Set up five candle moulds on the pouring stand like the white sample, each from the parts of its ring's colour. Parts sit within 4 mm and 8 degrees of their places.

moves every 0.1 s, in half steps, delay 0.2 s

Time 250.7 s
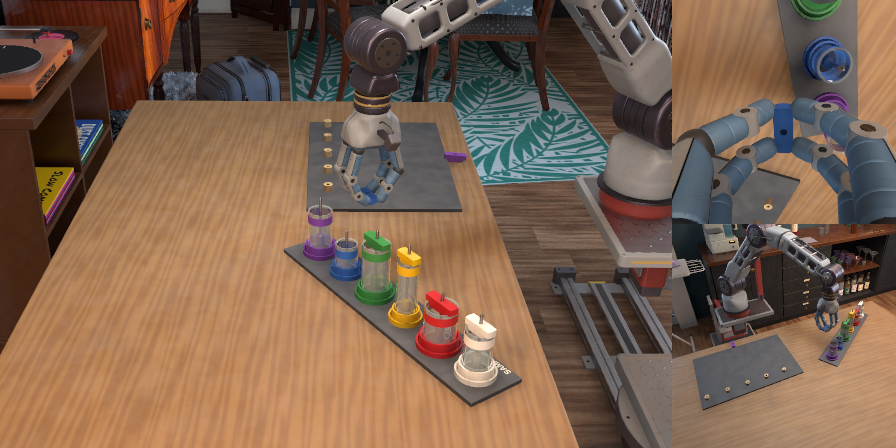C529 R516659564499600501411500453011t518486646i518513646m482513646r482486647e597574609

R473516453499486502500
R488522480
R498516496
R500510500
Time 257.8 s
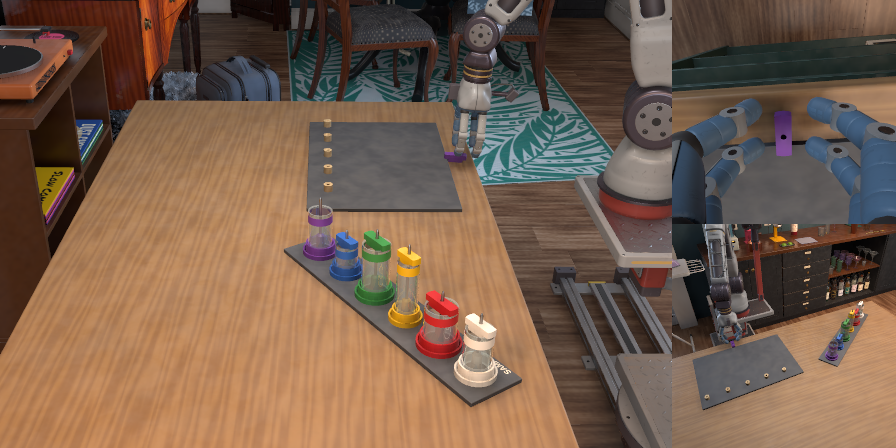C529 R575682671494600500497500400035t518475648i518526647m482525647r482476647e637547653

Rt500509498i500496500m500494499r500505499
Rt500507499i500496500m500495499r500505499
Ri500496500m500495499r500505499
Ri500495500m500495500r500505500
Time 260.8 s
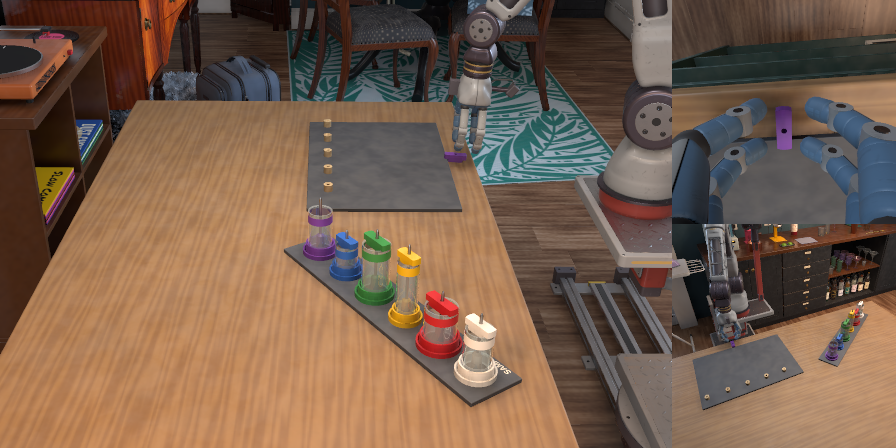C529 R575680672494600500497500400027t518481648i518524648m482521646r482478646e639547652

Ri500495499m500495499r500505499
Rt500501500i500495500m500495500r500505500
Ri500496500m500496500r500505500
Ri500496500m500495499r500505499
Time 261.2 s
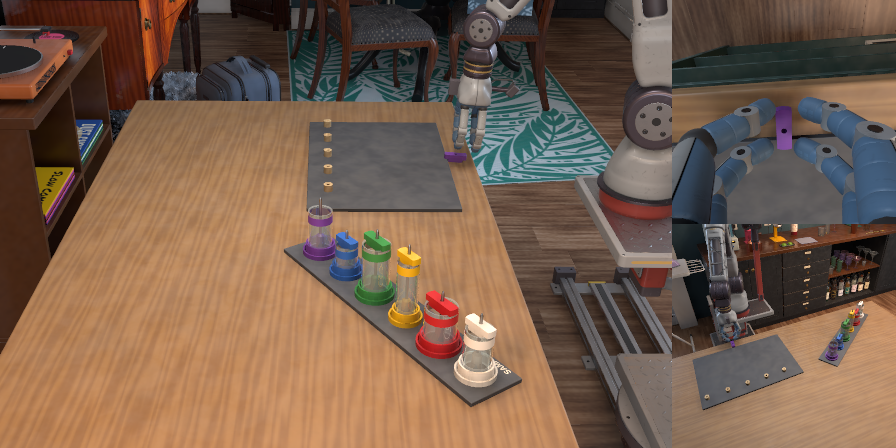C529 R575680672494600500497500400016t518486647i518519647m482515645r482484645e639547652

R500498500t500497500i500500499m500504502r500497502
Rt500493500i500505500m500509502r500492502
R500496500t500490500i500509500m500512502r500489502
R500496500t500489500i500511500m500512501r500488500
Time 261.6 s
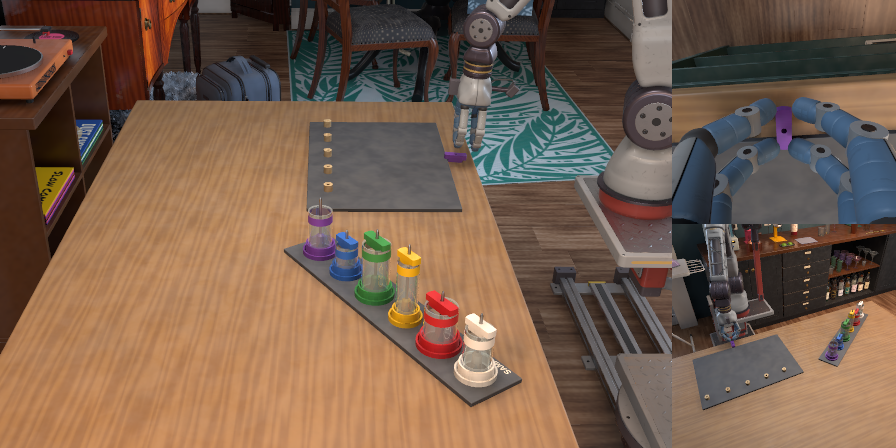C529 R575680672494600500497500400013t518485647i518515647m482513646r482487646e639547652

R500494500t500491500i500510500m500510500r500490500
R498494499m500507500
R500494500r500496500
R500498500
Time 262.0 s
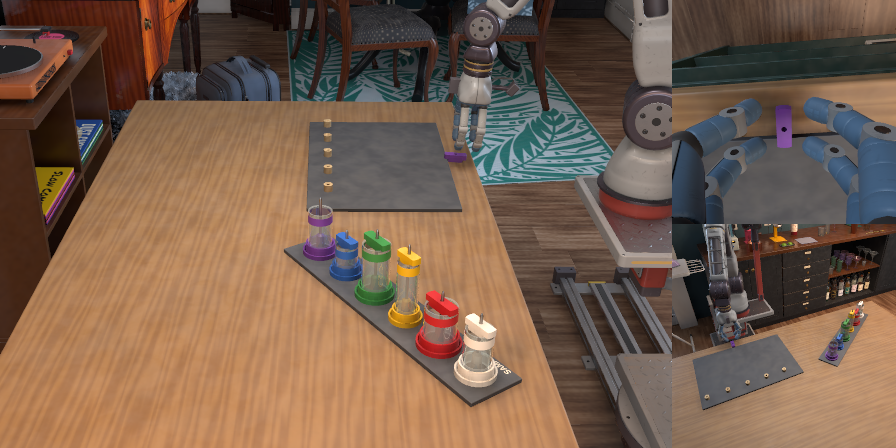C529 R575679672494600500497500400038t518473647i518527647m482526647r482474647e640546652

R500502500
R500506500
hold
R500504500
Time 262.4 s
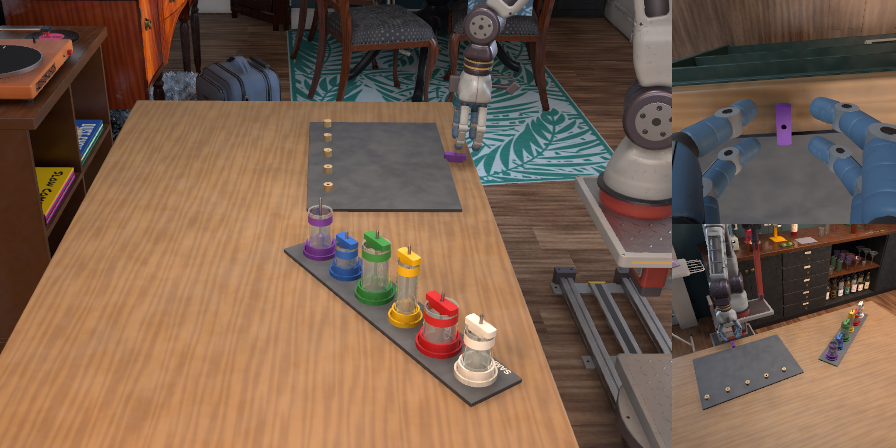C529 R574678672494600500497500400041t518472647i518529647m482529647r482471647e640546651

R500504500
hold
hold
Rt500507500i500495500m500496500r500504500
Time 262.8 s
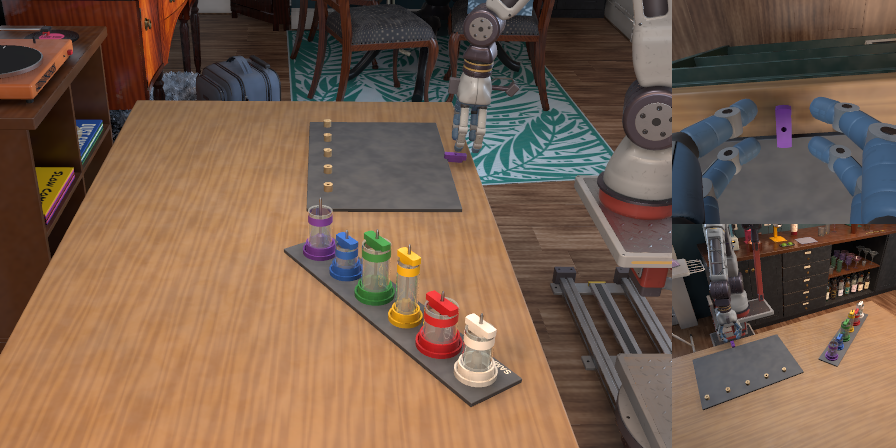C529 R574679672494600500497500400041t518472647i518529647m482529647r482471647e639547652

Rt500505501i500497501m500494499r500506499
Rt500505501i500497501m500494499r500506499
Rt500506500i500497501m500494499r500506499
Rt500507499i500496500m500495499r500505499
Rt500508499i500495500m500495500r500505500
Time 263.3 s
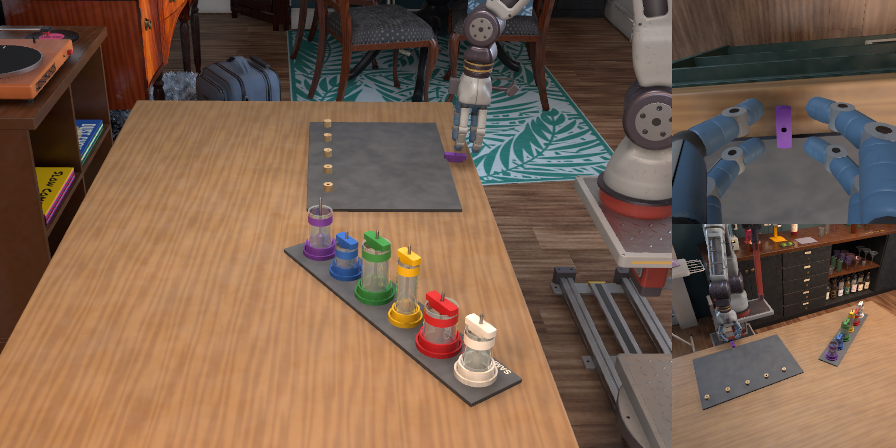C529 R574679672494600500497500400033t518477648i518526648m482524646r482476646e639547652

Rt500506499i500495499m500495499r500505499
Ri500495500m500495500r500505500
Ri500495499m500495499r500505499
Ri500495499m500495499r500505499
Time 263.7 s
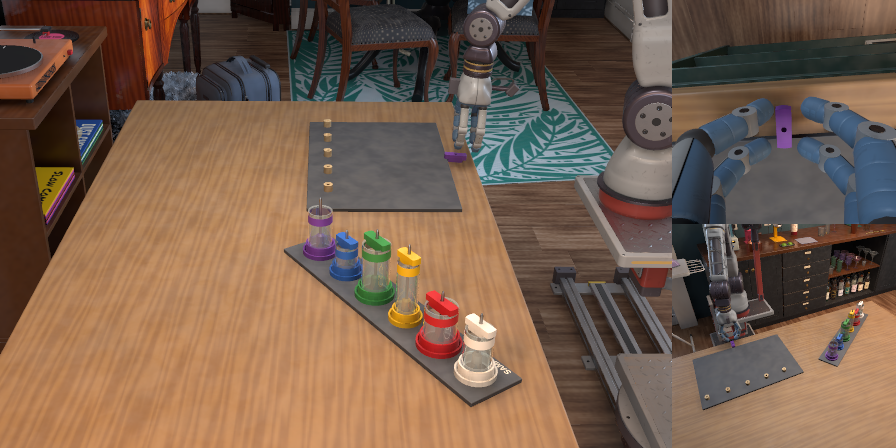C529 R574679672494600500497500400018t518486647i518520648m482518645r482482645e639547652

Ri500495499m500495499r500505499
Rm500495499r500505499
Rt500496500i500502500m500504502r500496502
Rt500493500i500506500m500509502r500491502
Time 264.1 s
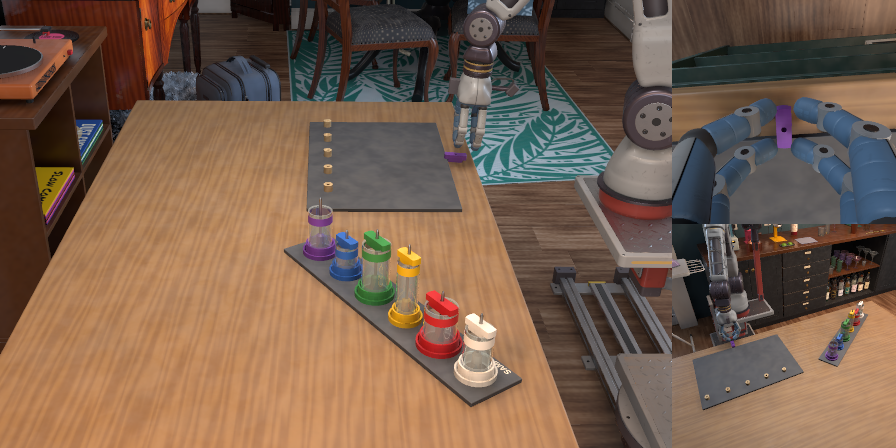C529 R574679672494600500497500400012t518487646i518515647m482513645r482487645e639547652

R500498500t500490500i500510500m500513502r500488502
R500496500t500489500i500511500m500513501r500488501
R500494500t500491500i500510500m500510500r500490500
R500494500
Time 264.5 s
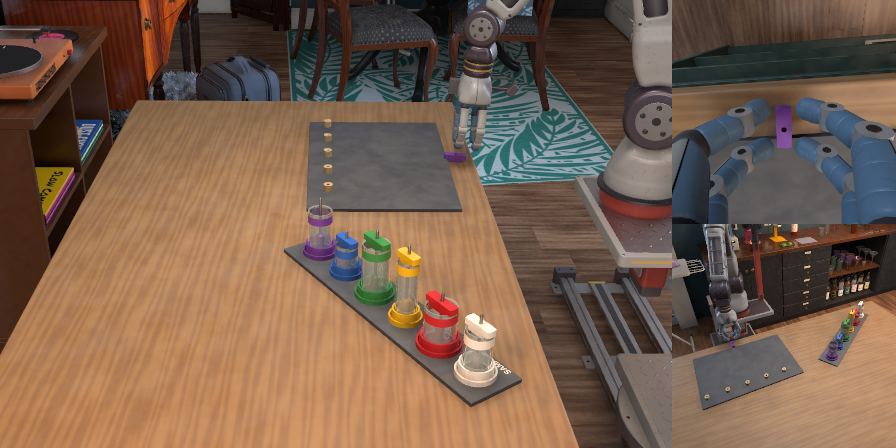C529 R574679672494600500497500400026t518479646i518521647m482521646r482479646e639546652

R500494500m500503500
R500498500
R500504500
R500506500
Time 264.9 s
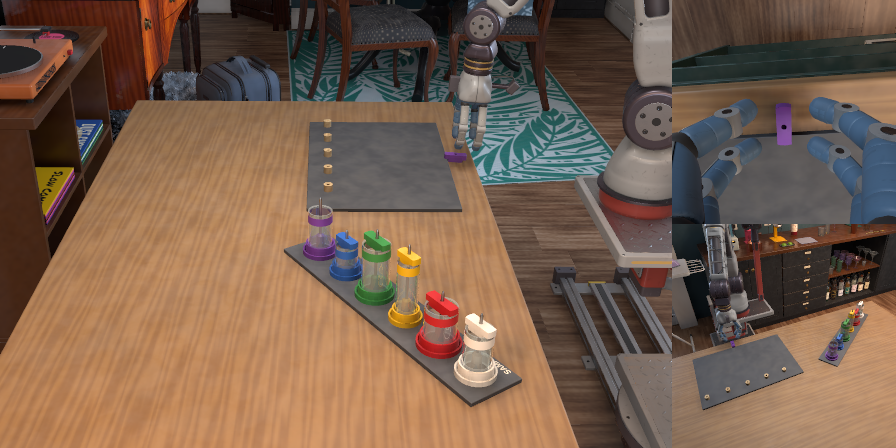C529 R574678672494600500497500400041t518472646i518529647m482528646r482472646e640546651

R500506500
R500506500
R500506500
hold
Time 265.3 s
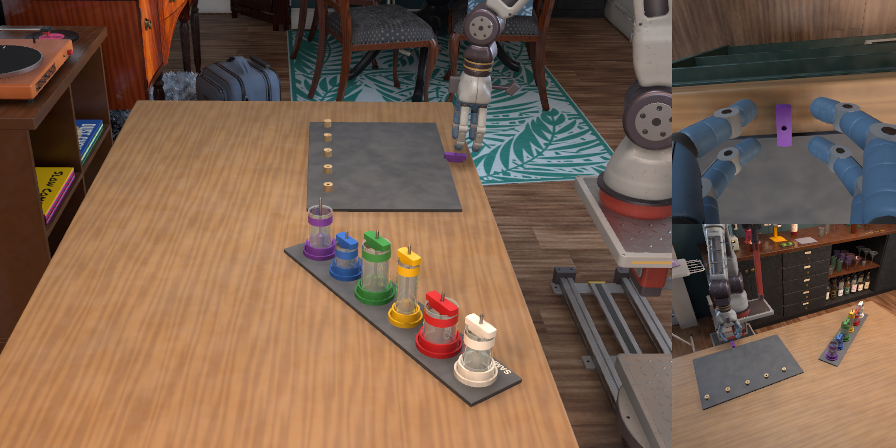C529 R574679672494600500497500400041t518471646i518529647m482528647r482471646e639546652

R500502500
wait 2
Rt500506500i500496500m500496500r500503500
Rt500504502i500497501m500494500r500505500
Rt500504502i500497501
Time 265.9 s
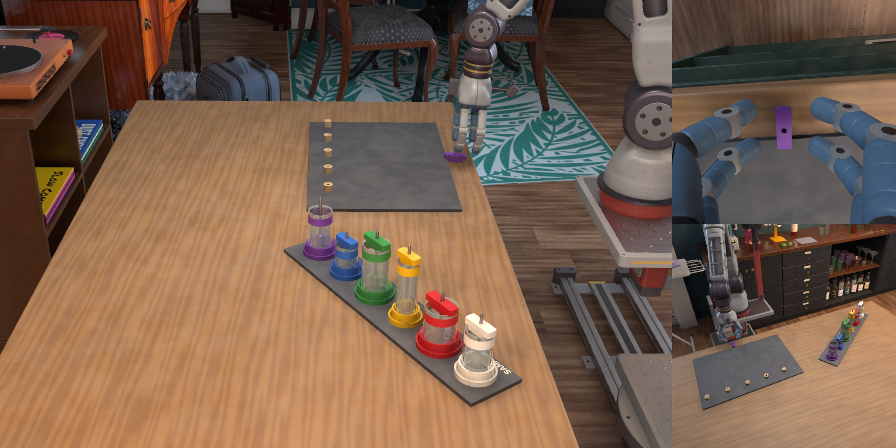C529 R574680672494600500497500400041t518471646i518529647m482528647r482471646e639547652

Rt500506501i500497501m500494499r500505500
Rt500508499i500496500m500494499r500505499
Rt500509499i500496500m500494499r500505499
Rt500507499i500495500m500495499r500505499
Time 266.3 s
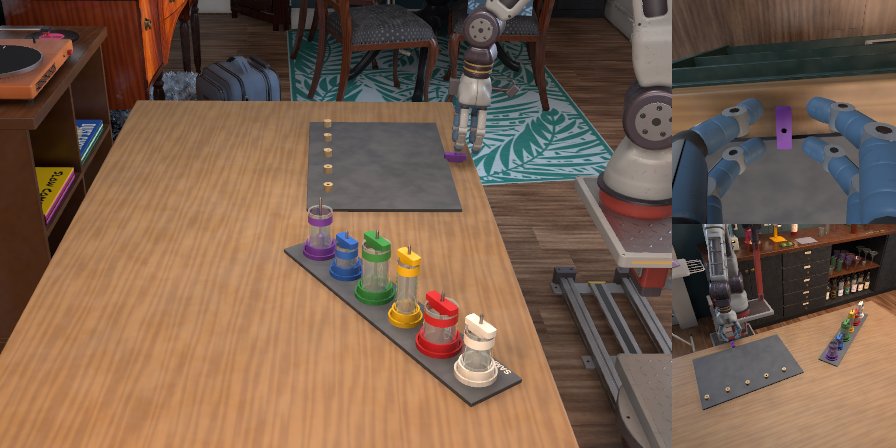C529 R574680672494600500497500400030t518479648i518525648m482522646r482477646e639547652

Ri500495500m500495499r500505500
Ri500495500m500495499r500504500
Ri500495499m500495499r500505499
Ri500495499m500495499r500505499
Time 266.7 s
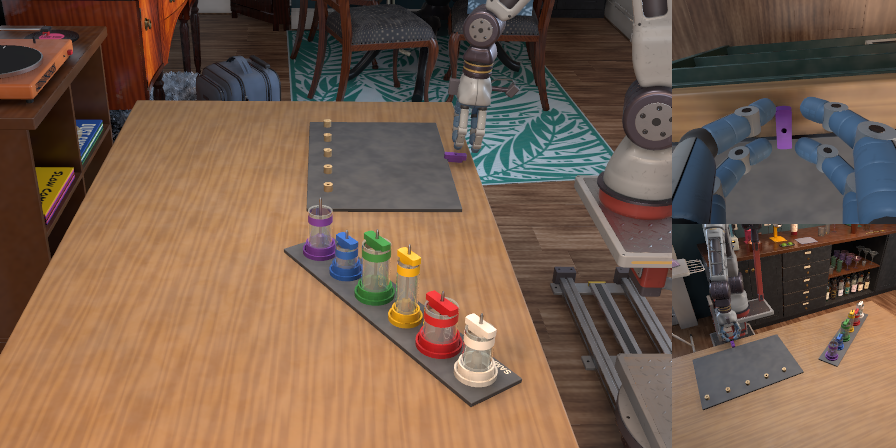C529 R574680672494600500497500400017t518487647i518520648m482516645r482482645e639547652

Ri500495499m500495499r500505499
Rt500496500i500500499m500504502r500498502
R500498500t500493500i500505500m500509502r500493502
R500496500t500490500i500509500m500513502r500489502
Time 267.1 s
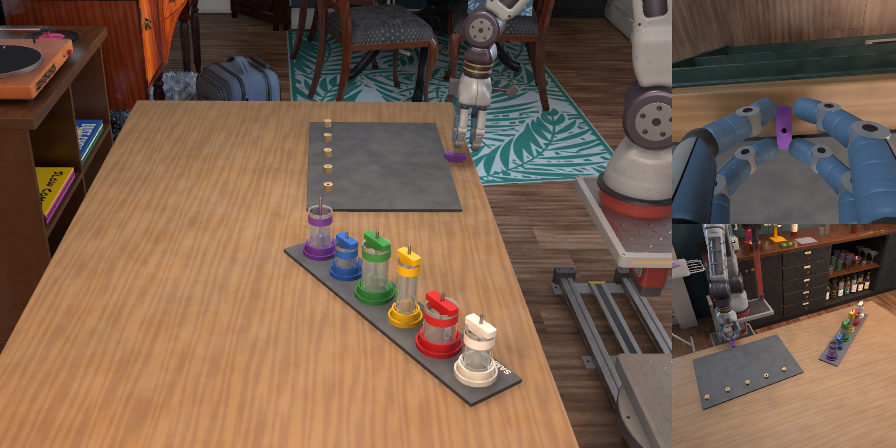C529 R574680672494600500497500400011t518487647i518514647m482510644r482488645e639547652

R500494500t500489500i500511500m500513501r500488500
Rt500490500i500511500m500511501r500489500
R500494500i500507500m500507500r500493500
R500494500i500504500
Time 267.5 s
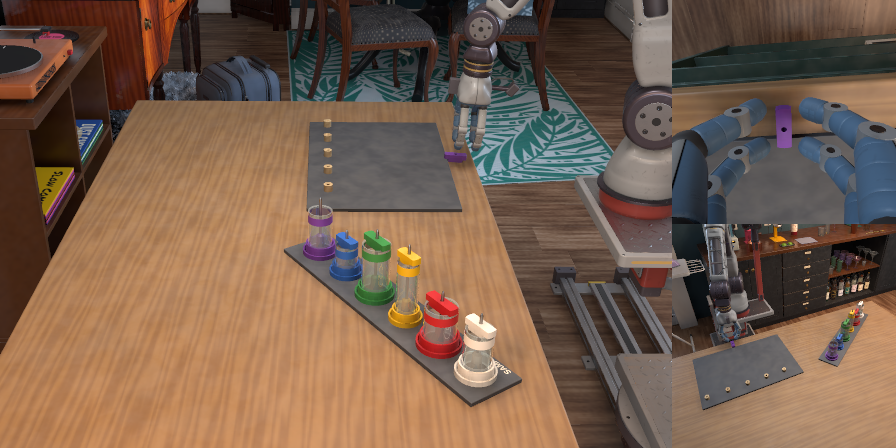C529 R574679672494600500497500400028t518477647i518522647m482522646r482478647e639546652

R500498500
R500504500
hold
R500504500
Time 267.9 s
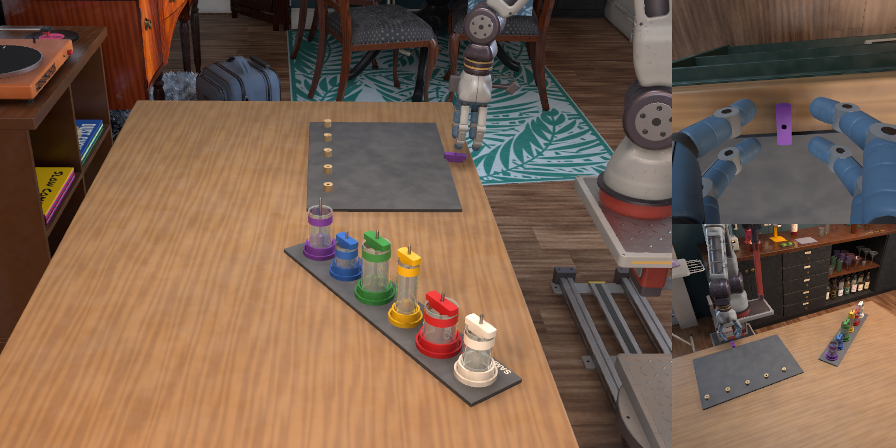C529 R574678672494600500497500400042t518471647i518529647m482529647r482472647e640546652

R500506500
R500506500
hold
hold
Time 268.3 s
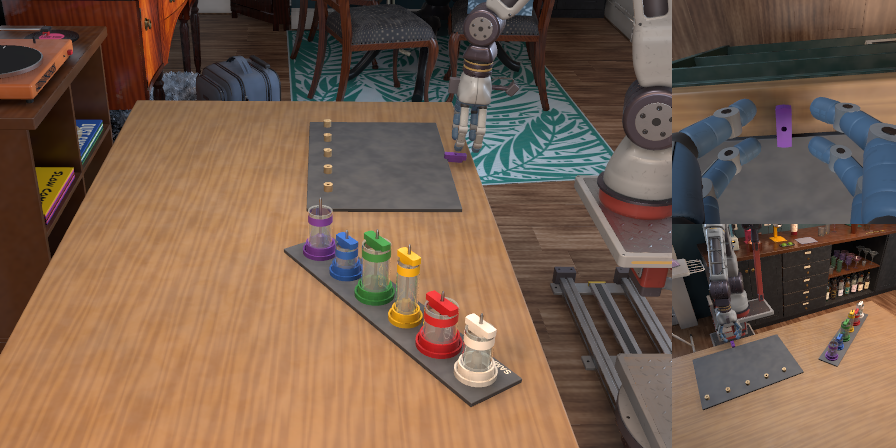C529 R574679672494600500497500400042t518471647i518529647m482529647r482471647e639547652

hold
Rt500505501i500497501m500497501r500503501
Rm500495499r500506499
Rt500506501m500494499r500506499
Rt500507500i500496501m500494499r500506499
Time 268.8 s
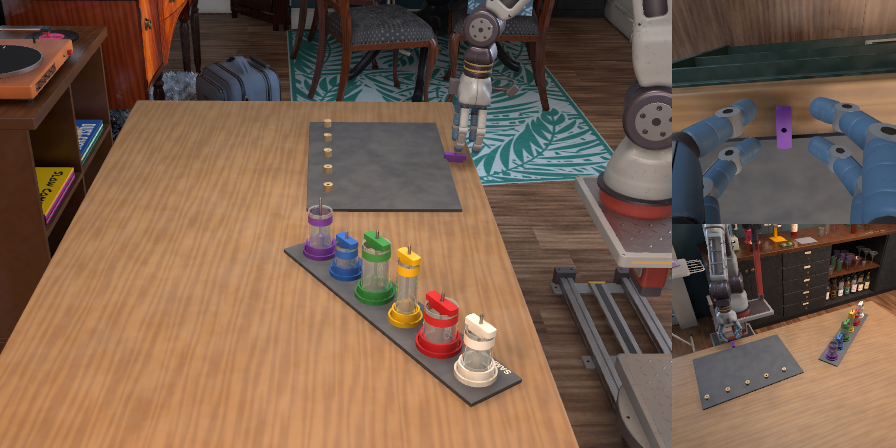C529 R574680672494600500497500400039t518473647i518528647m482528647r482472647e639547652

Rt500508499i500496500m500495499r500505499
Rt500508499i500496500m500495500r500505500
Rt500506499i500495500m500495500r500505500
Ri500495500m500496500r500505500
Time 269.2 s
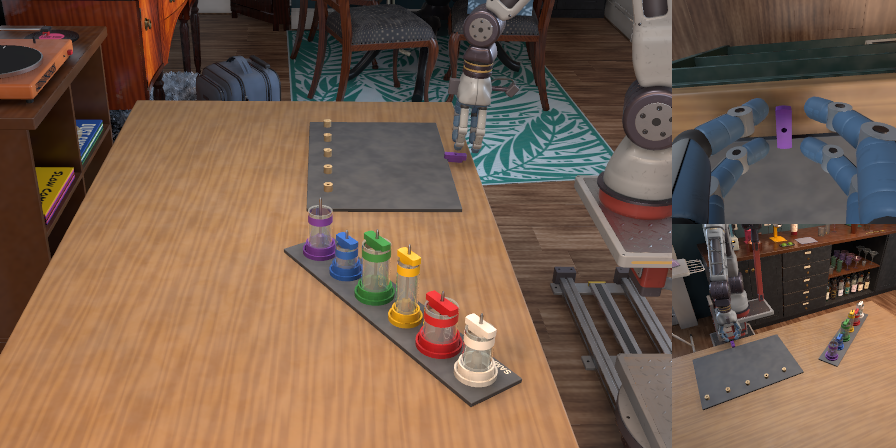C529 R574680672494600500497500400026t518482647i518524648m482521646r482480646e639547652

Ri500495500m500495499r500505499
Rt500501500i500495499m500495499r500506499
Ri500494499m500495499r500506499
Rm500495499r500505499
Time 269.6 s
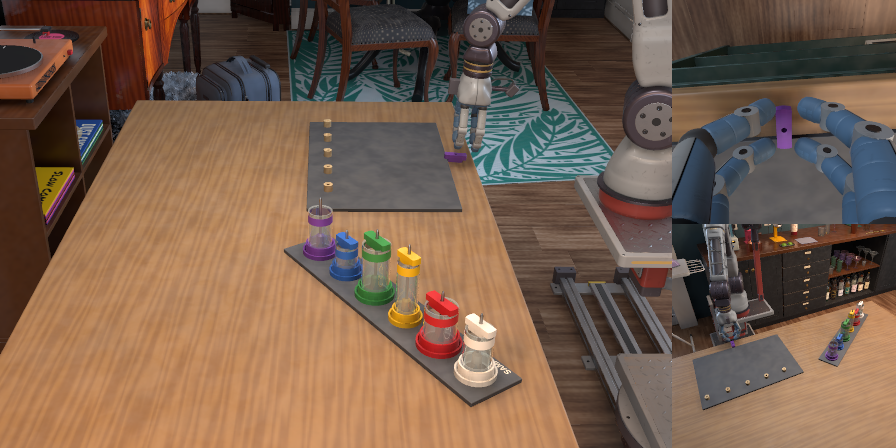C529 R574680672494600500497500400016t518486647i518518648m482516645r482485645e639547652

Rt500497500i500500499m500503502r500496502
R500498500t500493500i500506500m500508502r500491502
R500496500t500490500i500509500m500511502r500487502
R500496500t500489500i500511500m500512501r500487501
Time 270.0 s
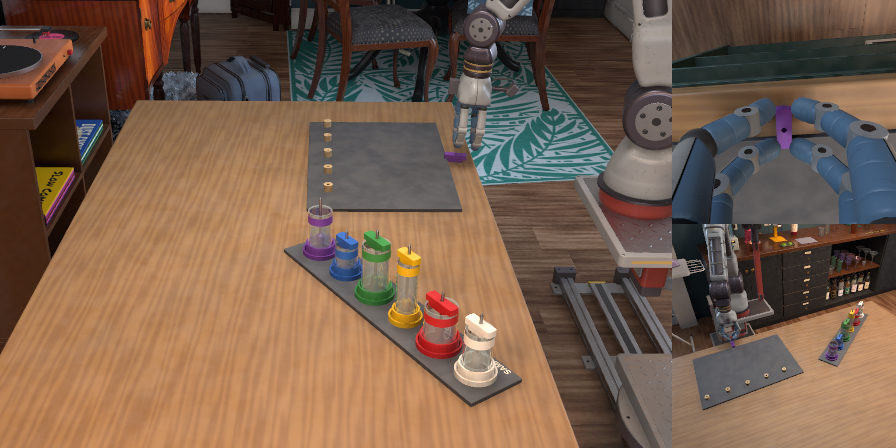C529 R574680672494600500497500400013t518485647i518514647m482513646r482488646e639547652

R500496500t500491500i500510500m500510500r500489500
R500494500t500494500
R500494500
R500498500m500502500
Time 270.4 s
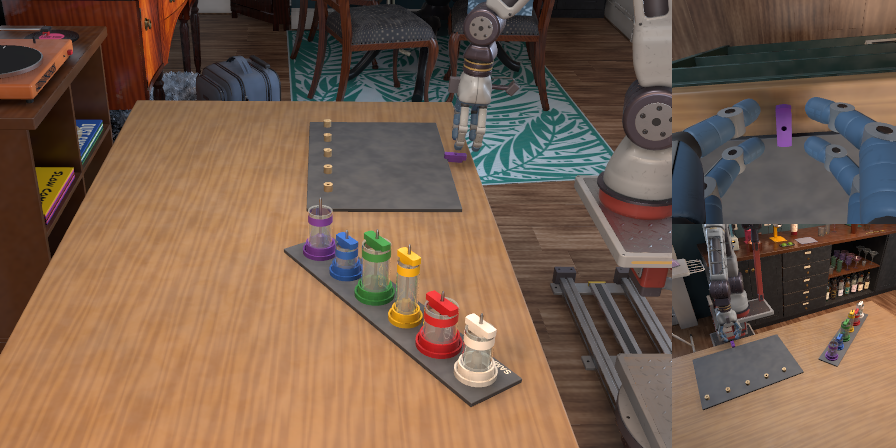C529 R574679672494600500497500400037t518473647i518526647m482526647r482473647e639546652

R500504500
R500506500
R500506500
R500506500
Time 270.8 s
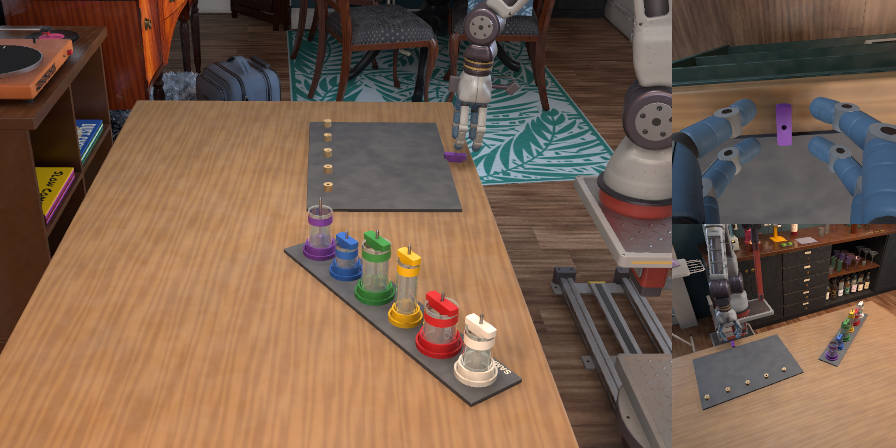C529 R574679672494600500497500400041t518471647i518529647m482529647r482471647e640546652

hold
R500502500
hold
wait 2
R498518499
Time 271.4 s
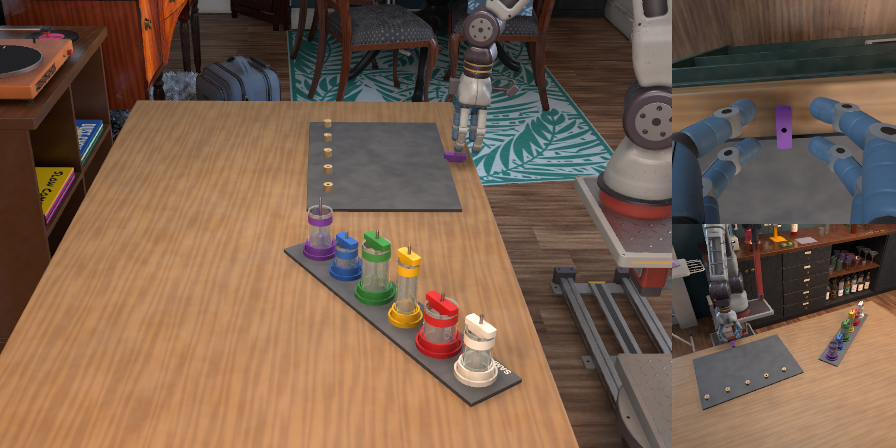C529 R574680672494600500497500400041t518471647i518529647m482529647r482471647e639547652

R498534499501500498500
R500536500
R500526500
R500516500
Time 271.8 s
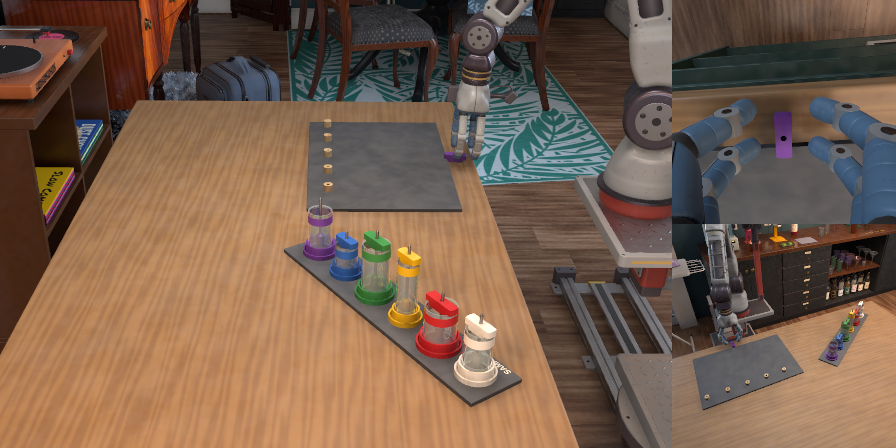C529 R574684672495600500497500400041t518471647i518529647m482529647r482471647e635548653

hold
hold
hold
Rt500515500i500492501m500493502r500507502
Rm500489499r500511499
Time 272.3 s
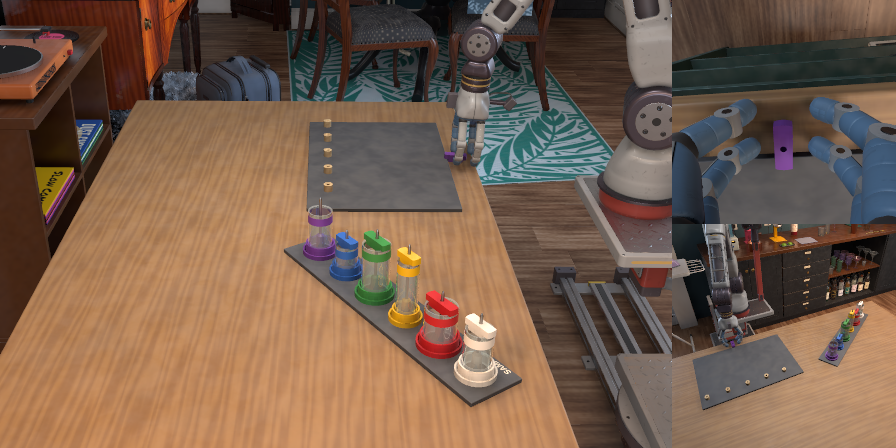C529 R574687672495600501497500400041t518471647i518529647m482529647r482471647e632549654

Rt500513499i500491500m500488498r500512498
Ri500490499m500487497r500513497
Rt500502500i500492499m500488497r500512497
Ri500494499m500489497r500511497
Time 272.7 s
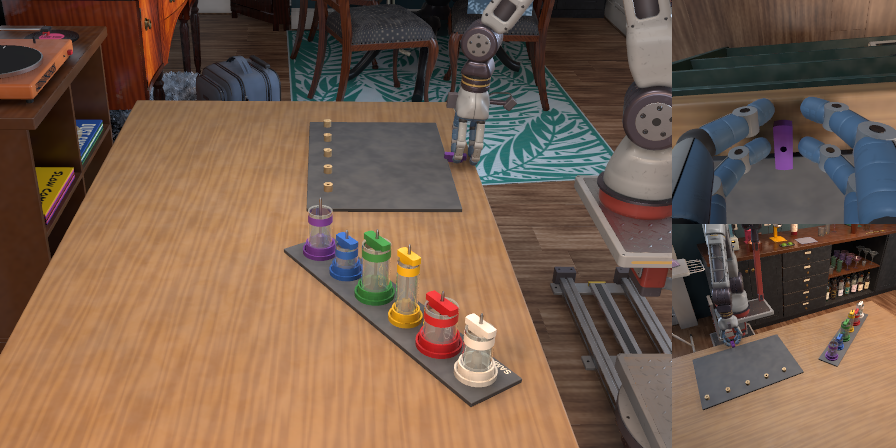C529 R574687672495600501497500400018t518486647i518520648m482518646r482482646e632549654

Rm500489497r500511497
Rm500489496r500512496
hold
Rm500489496
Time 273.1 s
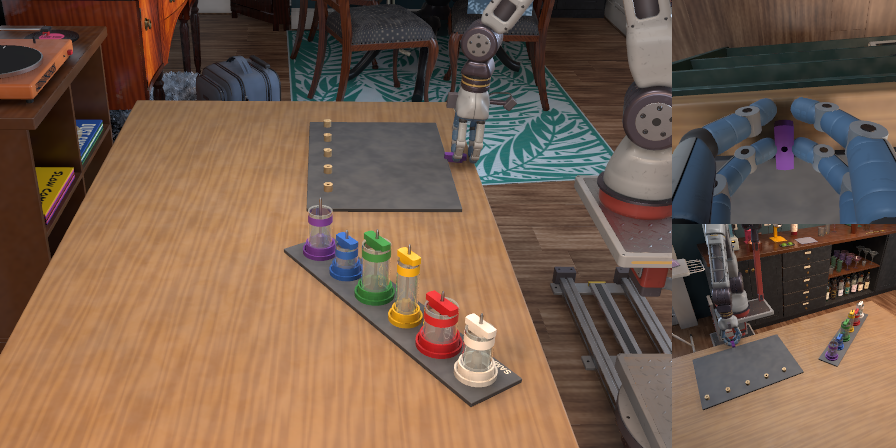C529 R574687672495600501497500400010t518487647i518514647m482514646r482486646e632549654

Rr500511496
hold
R500498500
R498484499
R495468493
R480458471498506499500
R461454446498512499500
